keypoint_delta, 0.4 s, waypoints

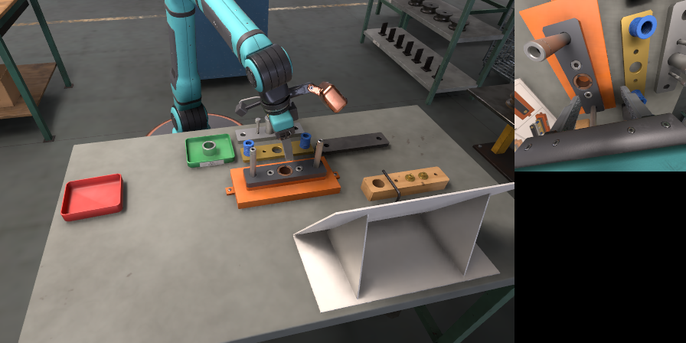R 79 554 688, 22 97 5, -22 -1 98, 72. Camera 668, 1 69 73, 100 -1 0

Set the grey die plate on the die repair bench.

R499558465508499500508499500
